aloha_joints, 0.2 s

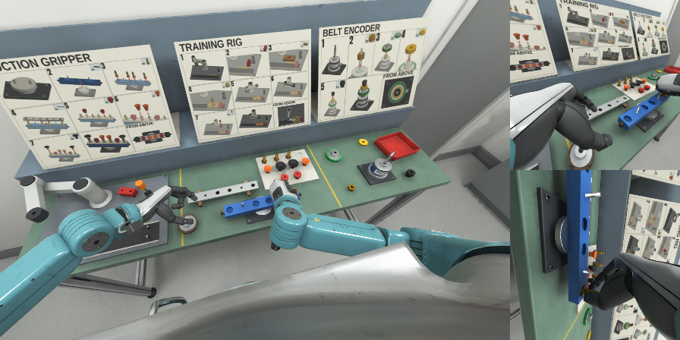R joints 15 31 -63 121 -33 -96 25, 368 -208 71, 25 -68 -69, 94 33 1, 1, tips 15 35 124, 16 57 126, 7 44 68. L joints 15 50 -43 120 50 -37 49, 370 98 112, -15 -65 -74, -98 22 0, 34, tips 15 -13 125, 16 -81 126, 6 -43 74. Torso joints 419. Base. Head -14 54. Camera 106 -18 615, 56 -14 -81, -25 -97 0
[0.265, 0.868, -0.753, 2.089, 0.865, -0.645, 0.850, 0.36, 0.015, -0.013, 0.125, 0.016, -0.081, 0.126, 0.006, -0.043, 0.074, 0.262, 0.539, -1.094, 2.111, -0.573, -1.673, 0.437, 0.01, 0.015, 0.035, 0.124, 0.016, 0.057, 0.126, 0.007, 0.044, 0.068, 0.419, 0.000, 0.000, 0.000, -0.250, 0.950]

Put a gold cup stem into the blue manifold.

[0.265, 0.868, -0.753, 2.089, 0.865, -0.645, 0.850, 0.36, 0.016, -0.012, 0.125, 0.016, -0.081, 0.126, 0.006, -0.043, 0.074, 0.259, 0.538, -1.095, 2.102, -0.575, -1.664, 0.443, 0.00, 0.016, 0.039, 0.123, 0.017, 0.053, 0.125, 0.007, 0.044, 0.068, 0.419, 0.000, 0.000, 0.000, -0.251, 0.950]
